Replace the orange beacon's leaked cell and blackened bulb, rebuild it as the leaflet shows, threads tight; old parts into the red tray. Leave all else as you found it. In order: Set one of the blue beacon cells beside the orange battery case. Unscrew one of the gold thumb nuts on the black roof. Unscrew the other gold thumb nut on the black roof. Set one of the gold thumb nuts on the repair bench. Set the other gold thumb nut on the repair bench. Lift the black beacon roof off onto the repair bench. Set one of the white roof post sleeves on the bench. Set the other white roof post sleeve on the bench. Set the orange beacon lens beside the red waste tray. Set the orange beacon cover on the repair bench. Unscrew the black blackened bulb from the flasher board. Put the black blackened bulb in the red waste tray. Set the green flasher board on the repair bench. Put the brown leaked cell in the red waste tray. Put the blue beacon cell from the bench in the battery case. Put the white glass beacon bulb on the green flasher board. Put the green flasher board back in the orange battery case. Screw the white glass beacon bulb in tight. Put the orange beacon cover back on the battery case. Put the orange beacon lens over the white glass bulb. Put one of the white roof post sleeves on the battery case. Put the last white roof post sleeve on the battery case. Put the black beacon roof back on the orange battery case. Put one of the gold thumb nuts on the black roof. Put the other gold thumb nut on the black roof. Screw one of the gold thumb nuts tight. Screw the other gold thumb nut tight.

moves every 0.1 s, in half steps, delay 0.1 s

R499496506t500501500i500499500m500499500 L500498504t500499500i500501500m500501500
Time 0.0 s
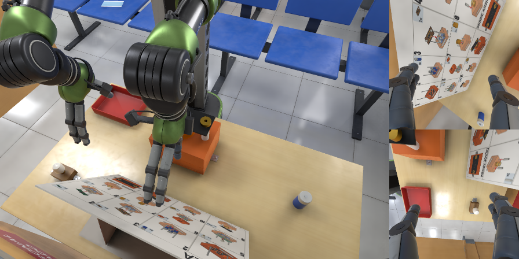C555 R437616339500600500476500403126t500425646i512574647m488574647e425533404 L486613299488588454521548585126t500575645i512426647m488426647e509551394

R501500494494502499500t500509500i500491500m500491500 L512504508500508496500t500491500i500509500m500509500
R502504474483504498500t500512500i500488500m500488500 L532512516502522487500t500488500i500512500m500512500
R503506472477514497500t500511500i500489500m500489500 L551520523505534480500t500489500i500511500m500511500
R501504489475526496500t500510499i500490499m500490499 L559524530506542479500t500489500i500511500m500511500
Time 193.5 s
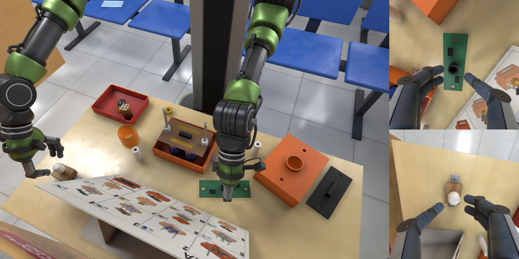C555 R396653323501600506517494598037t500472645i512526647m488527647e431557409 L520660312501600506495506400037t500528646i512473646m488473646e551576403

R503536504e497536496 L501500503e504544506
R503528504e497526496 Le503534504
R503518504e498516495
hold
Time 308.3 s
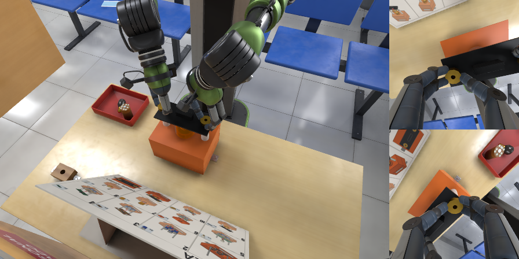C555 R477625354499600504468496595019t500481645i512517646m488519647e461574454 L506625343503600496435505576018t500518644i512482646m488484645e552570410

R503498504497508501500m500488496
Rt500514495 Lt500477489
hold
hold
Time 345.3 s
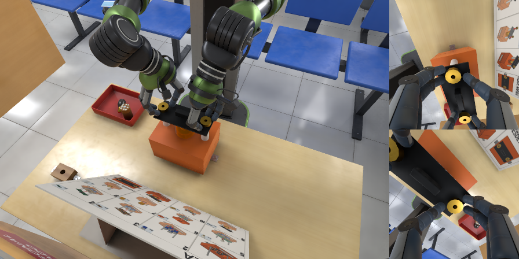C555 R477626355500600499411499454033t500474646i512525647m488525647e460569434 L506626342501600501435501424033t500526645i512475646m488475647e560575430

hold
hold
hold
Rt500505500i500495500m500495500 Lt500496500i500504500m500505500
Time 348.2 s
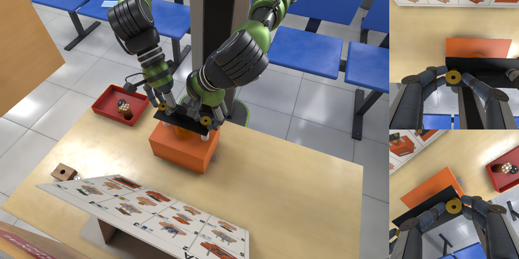C555 R477626355498600501415498552029t500476645i512522646m488523646e460574452 L506626342502600501401502516028t500523645i512478646m488479646e556572417

R502496501499346497500i500502500 L501498503497344501500t500499500
R503496499499348497500m500501500 L499498502497348501500t500501500i500499500m500498500
R500496500501354498500 L498498499496356503500i500498500m500497500
R502496501501390498500t500499500i500501500m500501500 L498498499496392503500
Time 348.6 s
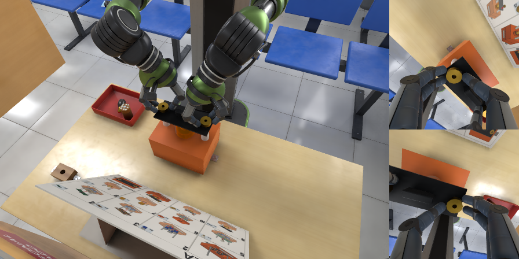C555 R477626355499600499404499472031t500476645i512524646m488524646e459570439 L506626342501600502422502437030t500524645i512477646m488477647e559574428

R501496503503436499500m500501500 L498498499495436502500t500501501
Ri500501500 L499498502t500501501m500499500
Lt500501501i500499501
Lt500501500
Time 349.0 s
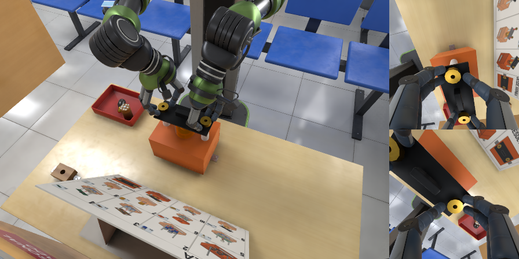C555 R477626355500600499411499454032t500475645i512524646m488524646e460569434 L506626342500600500435501424033t500525646i512476646m488476647e560575430

hold
Rt500504500i500496500m500496500 Lt500495500i500505500m500505500
L501498503500502500500
Rm500496500 Li500506500m500505500
Rt500504500i500496500m500496500 Li500502500m500501500
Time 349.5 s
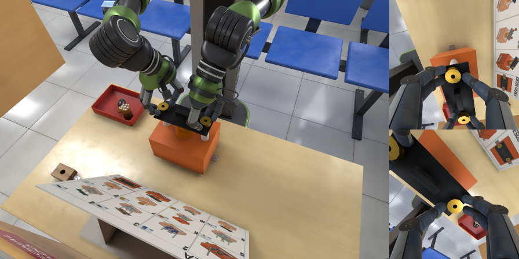C555 R477626355499600500411499454027t500478645i512522646m488522646e460569434 L506626342501600500435501424026t500522646i512478647m488479647e560575430

R499500502500518500500t500501500i500499500m500499500 L501500503500518500500t500489496i500509497m500508497
R499500502500560500500t500514495i500489497m500489497 L501500503500560500500t500483493i500514495m500513496
R500500500500602500500t500527487i500479492m500478491 L501500503500602500500t500488495i500510496m500508497
R500500500500634500500t500532481i500475488m500473487 L500498504500634500500i500509497m500507498
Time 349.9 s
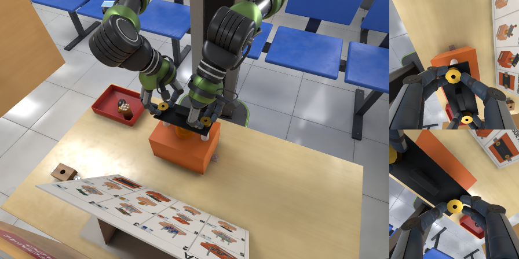C555 R477626355499600500405499470020t500481644i512518646m488519646e459570437 L506626342501600501423501436019t500519645i512482646m488483645e560575429

R500498500498648499500t500529484i500479490m500477490 L500498504501648503500t500486495i500510497m500509497
R499498502498654499500t500528486i500479491m500478491 L501498503501656503500t500483493i500512496m500511496
R499496502496654498500 L501498503501656503500t500479491i500514495m500513495
R499496502496652500500t500527487i500480492m500479491 L501498503501654503500t500477490i500516494m500515495
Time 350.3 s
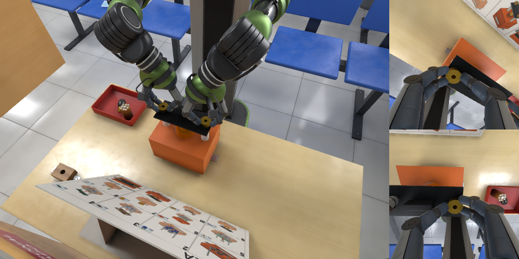C555 R477626354499600502412498548017t500482643i512516645m488517645e460574450 L506626342501600500401502511019t500519644i512482646m488484645e556573418

R499496502496640500500 L501496503502642501500t500476489i500517494m500516494
R499496502496600500500t500526487i500481492 L501496503504602502500
R499496502496556500500t500525488m500481492 Lt500477490i500516494m500515494
Ri500482492 Lt500479490
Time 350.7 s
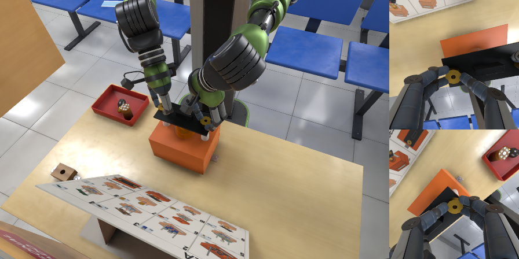C555 R477626354500600501467499594018t500482644i512516645m488517646e460575457 L506626342500600500434500575018t500518644i512483646m488484645e552569409

Ri500482493
Rt500524489 Lt500482492i500513495m500512495
Lt500486495i500510497m500509497
hold
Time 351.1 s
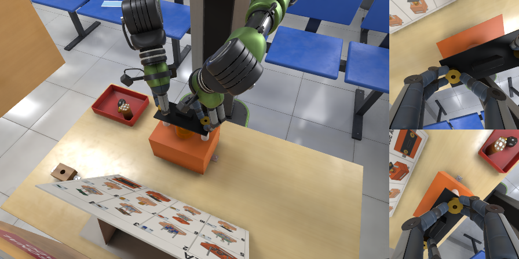C555 R477626354499600500470500595018t500482644i512517645m488517646e460575457 L506626342500600500436500577019t500519644i512482646m488483646e552569408

hold
R501496503i500483493m500482493 L499496502
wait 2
Rt500512496i500491497m500491497 Lt500493498i500505499m500505499
R501494503500492500500t500499500i500499500m500499500 L499496502500492500500t500501500i500501500m500501500
R500496504500456500500t500499500i500501500m500501500 L499496502500456500500t500502500i500499500m500499500
R501496503501414498500t500498500i500503500m500502500 L498498499498414499500t500503500i500497500m500497500
R501498503501378498500t500497500i500503500m500504500 L499498502500378500500t500503500i500496500m500496500
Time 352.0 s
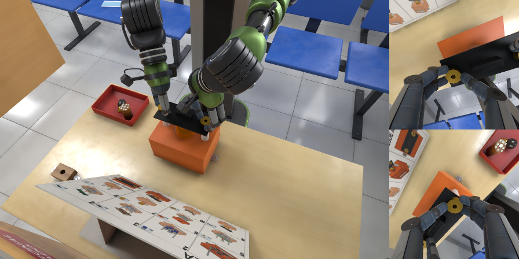C555 R477626355499600501453499588023t500479644i512519646m488519646e460574456 L506626342501600500423500564024t500521645i512480647m488481646e553570411

R501498503499358497500 L499500502500358500500t500503500i500496500
R501498503499348497500i500502500 L501498503499348502500
R502496501499344497500t500500499 L501498503497346501500i500498500m500498500
R502496501499346497500t500499500i500503500m500502500 L499498502497348501500t500501500i500498500m500498500
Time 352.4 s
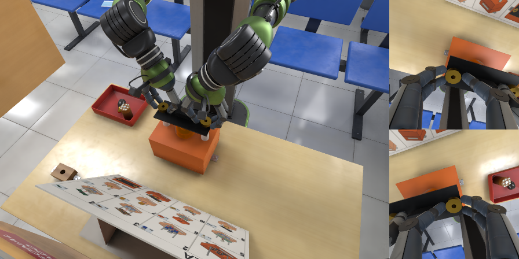C555 R477626355499600501407499537028t500477644i512521646m488522646e459573446 L506626342502600501400502498030t500524645i512477647m488478646e558573422

R500498500501350498500i500503500m500502500 L499498502496352503500t500501500m500498500
R501498503501382498500t500498501m500502500 L498498499496384503500t500501500m500498500
R501496503503428499500i500502500 L498498499495428502500
R501498503503468499500m500501500 Lt500501500
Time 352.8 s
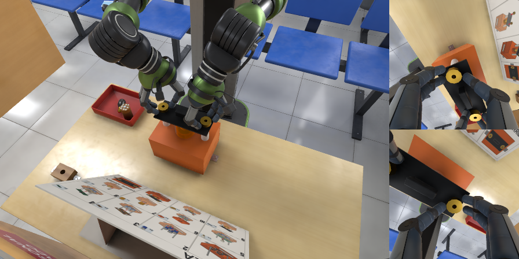C555 R477626355500600499409500458032t500475645i512524646m488524646e460569435 L506626342500600501431501427033t500525645i512475647m488476646e560575430

hold
hold
hold
Rt500504500i500496500m500495500 L501498503t500496500i500505500m500505500
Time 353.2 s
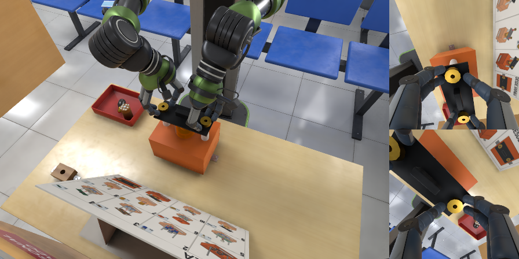C555 R477626355500600500411500454032t500475645i512524646m488525646e460568433 L506626342500600500435500424033t500526645i512475647m488475646e560575430

L501498503500502500500
R501498503500502500500 Li500505500
R501498503500508500500t500504500i500496500m500495500 L501498503500508500500t500496500i500505500m500505500
R501498503500532500500i500496500m500499500 L501500503500532500500t500496500i500501499m500504500
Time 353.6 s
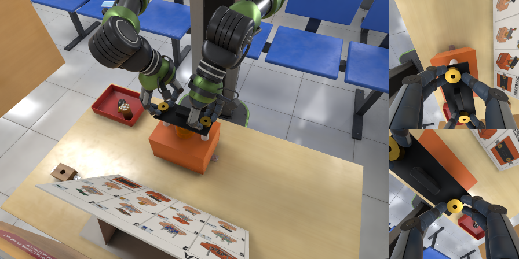C555 R477626355500600500411500455024t500479645i512521646m488521647e460568433 L506626342500600500434500425025t500522645i512479647m488480646e560575430

R499498502500562500500t500504501 L500500504500562500500
R499500502500586500500t500506498i500496499m500494498 L501500503500586500500t500495498i500507498m500504498
R499498502500598500500t500520491i500486495m500482494 L501498503500598500500t500481491i500518494m500515494
R499500502498602499500t500532481i500476489m500474488 L499498502499602502500t500469483i500526489m500524489
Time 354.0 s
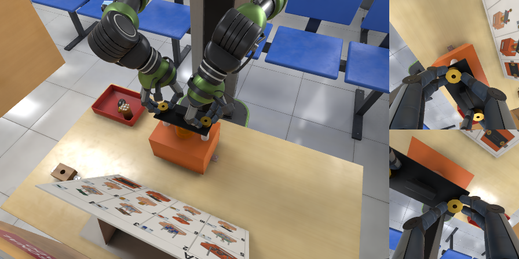C555 R477626355500600501400500500019t500482645i512518646m488517646e459571440 L506626342501600500407501463019t500519644i512483646m488484646e559574427

R499498502497604501500t500529484i500478490m500477490 L499496502501604503500t500468482i500525489m500524489
R499498502497604501500t500528485m500478491 L499496502501604503500t500470483
R499496502497606501500t500527486i500479491 L501496503502606501500t500471485m500523490
R499496502498606499500 L501496503500606500500
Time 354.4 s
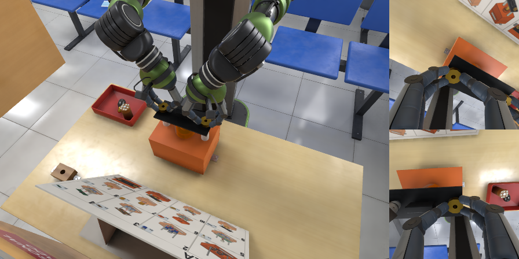C555 R477626354499600501413499549017t500482644i512517645m488517646e460573449 L506626342500600500401500513017t500518644i512483646m488484645e557573420

R498496504498604499500t500526487 L501496503500604500500
R498496504498604499500 L501496503502604501500
R498496504497598501500i500480492m500479492 L501496503502598501500
R499496502497572501500 L501494503502572501500
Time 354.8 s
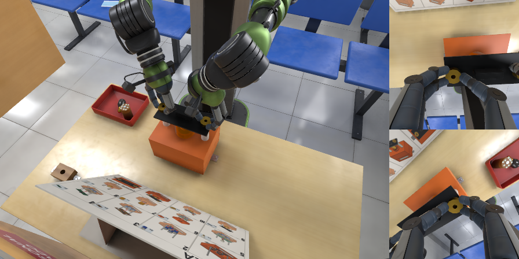C555 R477626354500600501454499589017t500482644i512517645m488517646e460574456 L506626342500600500424500565017t500518644i512483646m488484645e553570411

hold
Rt500525488m500480492 L499496502
R500496504497506501500t500523489i500482493m500482492
Rm500481492 L499496502500502500500
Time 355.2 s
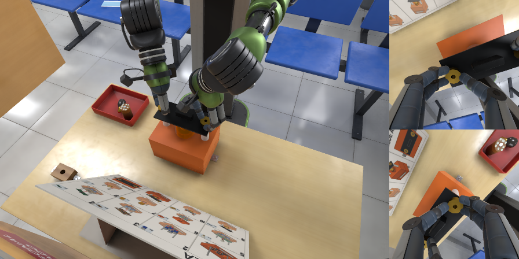C555 R477626354500600500470500595018t500482644i512517646m488517646e460575457 L506626342500600500436500577017t500518644i512483646m488484646e552569409

Rt500525488i500481492
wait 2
Rt500513495i500490497m500490497 Lt500485494i500512496m500512496
R501496503500492500500t500499500i500499500m500499500 L499496502500492500500t500501500i500501500m500501500
R500498504500456500500t500499500i500501500m500501500 L499496502500456500500t500501500i500499500m500499500
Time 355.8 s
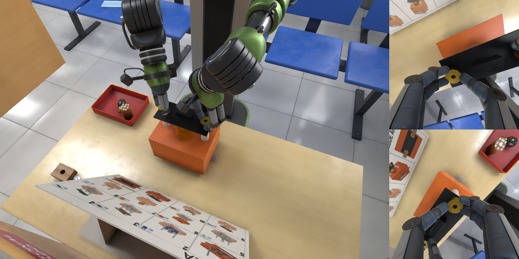C555 R477626354500600500470500595018t500482644i512517646m488517646e460575457 L506626342500600500437500577018t500519644i512483646m488484646e552569409

R501498503500414500500t500498500i500503500m500503500 L499496502500414500500t500502500i500497500m500498500
R501498503500376500500t500498500i500504500m500504500 L499498502500376500500t500503500i500496500m500497500
R501498503501356498500t500498500i500504500m500504500 L501498503500356500500
R501498503501348498500t500498499 L501498503499348502500m500498499
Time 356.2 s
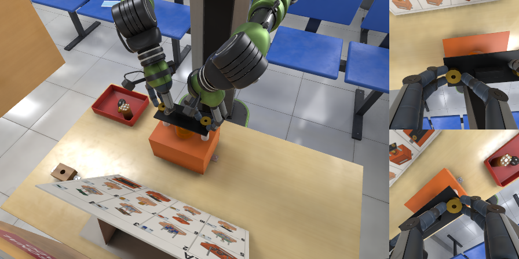C555 R477626355499600501430499572026t500477645i512520646m488520646e460574452 L506626342501600500408501540026t500522644i512479646m488480646e556572416

R500496500499344497500t500499499 L501498503499346502500
R502496501499348497500m500502500 L499498502498348504500i500498500m500497500
R500496500502352496500t500499501i500502500m500502500 L499498502496352503500t500501501i500498500m500497501
R502498501502382496500m500502500 L498498499496384503500
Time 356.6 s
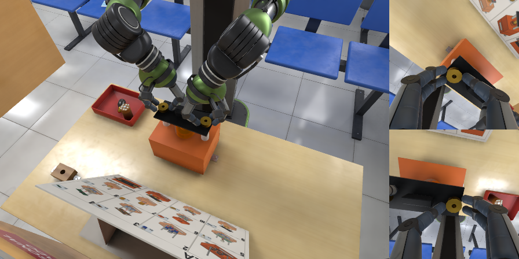C555 R477626355499600499400499495030t500476644i512523646m488523647e459571439 L506626342501600502410502457029t500524644i512477646m488478646e559574428

R502496501503426499500t500499501 L498498499495428502500
Rm500501500 Lt500501500i500499500m500499500
R501498503502490501500t500499500i500501500 Lt500501500m500499500
hold
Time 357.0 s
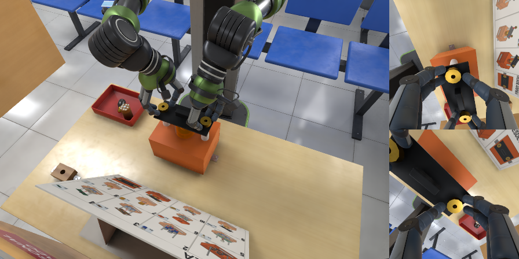C555 R477626355500600500411500454032t500475645i512524646m488525647e460568433 L506626342500600500435500424032t500525645i512476646m488476647e560575430

Lt500501500i500499500m500499500
R499498502
hold
R499500502 L501500503
R499500502
R499500502 L501500503
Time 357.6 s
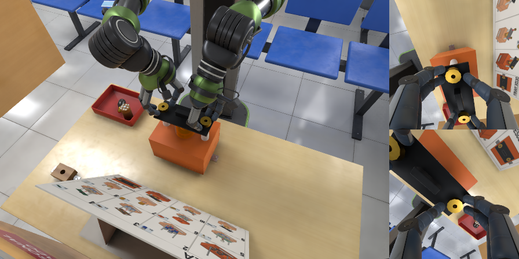C555 R477626355500600500411500454033t500474645i512525646m488525647e460568433 L506626342500600500435500424033t500526645i512475646m488475647e560575431

L501500503
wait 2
Rt500504500i500496500m500495500 Lt500496500i500505500m500505500
hold
Rt500504500i500496500m500495500 L501498503500502500500t500496500m500505500
R501498503500508500500t500504500i500496500m500495500 L499498502500508500500t500496500i500505500m500505500
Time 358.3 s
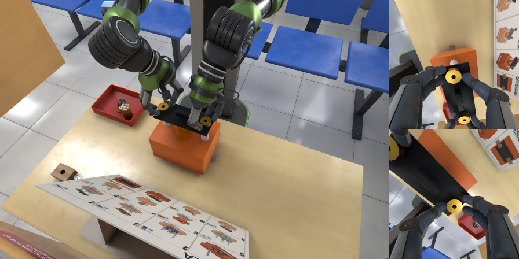C555 R477626355500600500411500454026t500478645i512521646m488520647e460568433 L506626342500600500435500424026t500522645i512479646m488480647e560575431

R501498503500534500500t500504500i500496500m500496500 L501498503500532500500t500496500i500504500m500504500
R500500500500562500500t500504500i500496500m500499500 L499498502500562500500t500501500i500501500m500501500
R500500500498586499500t500506498i500497499m500495498 L501498503500586500500t500486494i500511496m500510496
R500498500498598499500t500517493i500489496m500486495 L499498502500598500500t500473486i500520491m500520491
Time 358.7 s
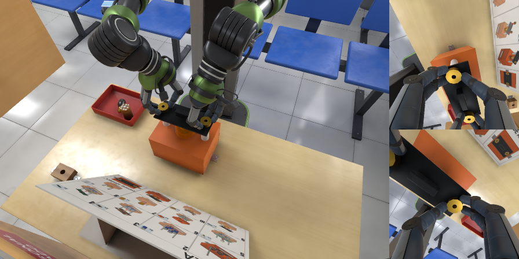C555 R477626354500600501402500479022t500479646i512518646m488519647e459570437 L506626342500600500417500444022t500521645i512482646m488483646e560575429

R499498502498602499500t500526487i500482493m500479491 L499498502500602500500t500470484i500522490m500522490
R499498502500604500500t500527486i500481492m500478491 L499496502500604500500t500469483i500522490m500523489
R499496502497604501500t500529485i500480491m500477490 L501496503502606501500t500469483i500523490m500524489
R499496502497604501500t500527486i500480492 L501496503501606503500t500468482i500524489m500525488
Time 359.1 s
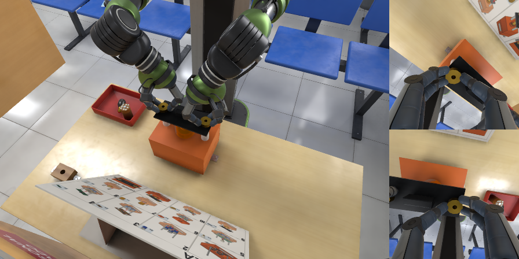C555 R477626354500600501404500529018t500482644i512516645m488517646e459573447 L506626342501600500400501491018t500518644i512484645m488484645e558573422

R499496502497604501500i500481492m500478491 L501496503501604503500
R499496502498604499500t500526487 L501496503502604501500
R499496502498606499500 L501496503500604500500
R499496502497600501500 L501494503502600501500
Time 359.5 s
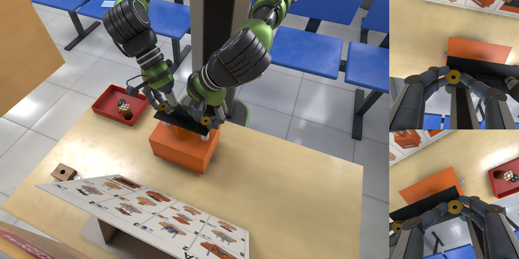C555 R477626354500600501441499581018t500482644i512516645m488517646e460574454 L506626342500600500415501553017t500518643i512483645m488484645e554571413

R499496502497574501500 L501494503502574501500
hold
R501498503500488500500 L501498503500486500500
hold
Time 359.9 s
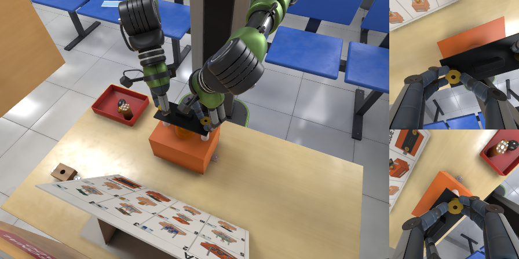C555 R477626354500600501466500594018t500482644i512516645m488518646e460575457 L506626342500600500433500575017t500518643i512483645m488484645e552569409

hold
L501498503500494500500
hold
Rt500517493i500488496m500485495 Lt500478490i500517493m500517493
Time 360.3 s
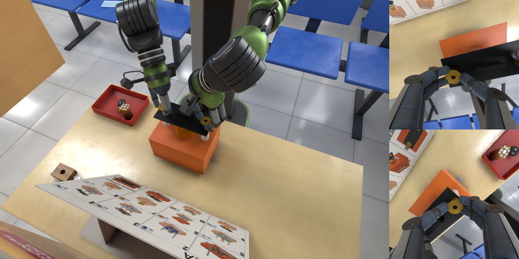C555 R477626354500600501458499591018t500482644i512516645m488517646e460574456 L506626342500600500427500568017t500518643i512483645m488484645e553570410

Rt500504499i500497499m500496499 L501494503t500495498i500504499m500504499
Rt500499500i500501500m500501500 L501494503500486500500t500501500i500499500m500499500
Rt500498500i500502500m500502500 L499494502500450500500t500502500i500498500m500498500
Rt500497500i500503500m500503500 L499494502500410500500t500503500i500497500m500497500
Rt500495500i500506500m500506500 L499496502499382502500
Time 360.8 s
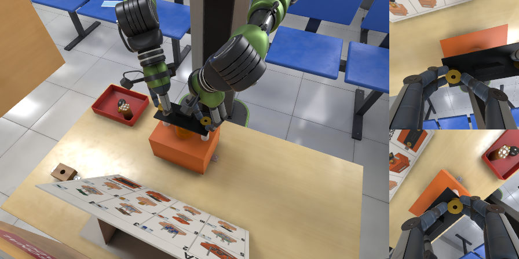C555 R477626354500600501458499591024t500479645i512519646m488520647e460574456 L506626342501600500414501551024t500521644i512480646m488481646e554571413

Rt500491500i500509500m500509499 L501498503499370502500i500498500
Rt500494500i500508500 L501498503499366502500t500501500
Rt500496501m500504500 L500498500498378504500
Ri500502501 L497498501498416504500
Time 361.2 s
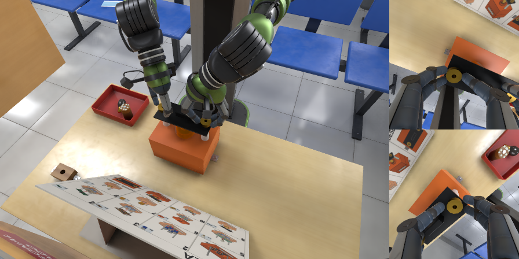C555 R477626354500600501458499591038t500472645i512527646m488528646e460574456 L506626342501600501401501490027t500523644i512479646m488479646e558574424

L497498501
Li500498500m500497500
Lt500501501i500497500
L501498503498498499500t500502501m500496500
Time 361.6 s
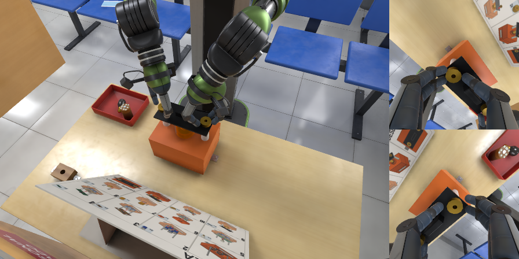C555 R477626354500600501458499591040t500471646i512528647m488528647e460574456 L506626342500600500407500463028t500523644i512478646m488478646e559574427

L501498503t500502501
Lt500502501i500499501
hold
hold
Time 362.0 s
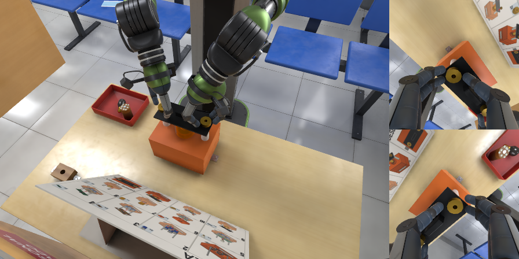C555 R477626354500600501458499591040t500471646i512528647m488528647e460574456 L506626342500600500407500463034t500526646i512475647m488475646e559574427

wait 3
R501498503 Lt500495500i500506500m500504501
L499500502500502500500
Lt500495500
L499500502500506500500t500495500i500505500m500505500
L501498503500528500500t500494498i500506498m500505498
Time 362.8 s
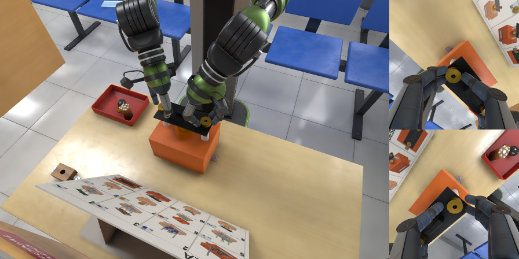C555 R477626354500600501458499591040t500471646i512528647m488528647e460574456 L506626342500600500407500464024t500521646i512480647m488479647e559574427

L501498503500554500500t500480491i500517493m500516494
L501498503500576500500t500469483i500526488m500524489
L501498503500586500500t500471484m500520491
L501496503500590500500t500472485i500525489m500519492
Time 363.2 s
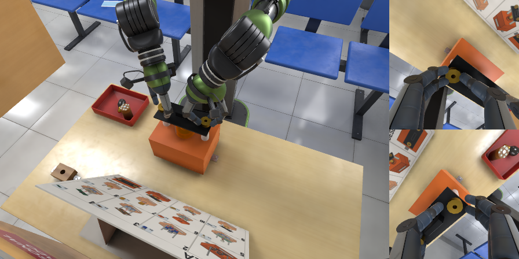C555 R477626354500600501458499591040t500471646i512528647m488528647e460574456 L506626343500600500400500503017t500517644i512481646m488485645e558574422

L502496501500588500500t500473486
L503496499502574501500i500527488
L502498501500476500500
hold
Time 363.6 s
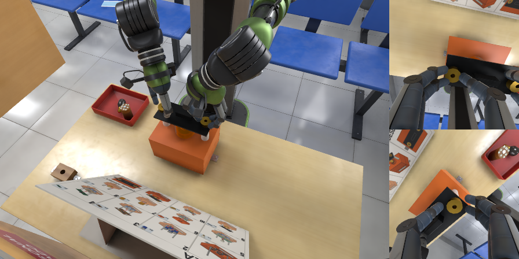C555 R477626354500600501458499591040t500471646i512528647m488528647e460574456 L506626343501600500403501524017t500517644i512481646m488485645e556572417

hold
L501498503
hold
R499484502t500495500i500505500m500505500 Lt500486494i500514495m500510496
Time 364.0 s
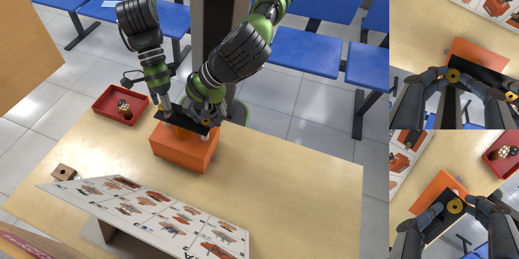C555 R477626354500600501458499591040t500471646i512528647m488528647e460574456 L506626343501600500401501512017t500517644i512482646m488485645e557573420

R497458505500498500500 Lt500501500i500500501m500501500
R482436518500484500500 Lt500502500i500499500m500499500
R457430541498460499500 Lt500502500i500497500m500498500
R431434561498436499500 L501486503t500503500i500497499m500496500
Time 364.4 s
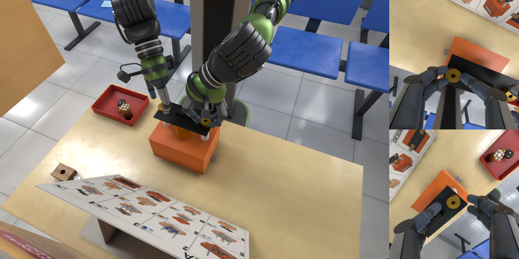C555 R473617358500600501447499585049t500466646i512533647m488533647e460575457 L506626343501600500401501511023t500521644i512479647m488483645e557573420

R415444576498422499500 L501460503t500508500i500492499m500490500
R416454572498424499500 L518438505500496500500t500515501i500487500m500485501
R430464563500434500500 L548428511500492500500t500511501i500489500
R451474545500452500500 L583434517500486500500i500494500
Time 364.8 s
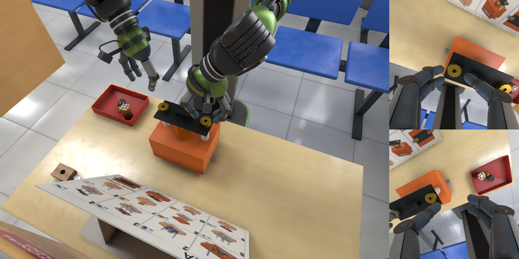C555 R460610368500600499418501558049t500466646i512533647m488533647e458575462 L510617343500600499400500509048t500533645i512468646m488469646e558573421

L610442522501484503500i500498500
R489494512 L613456524502484501500
L601466522502486501500
L572476516501490498500
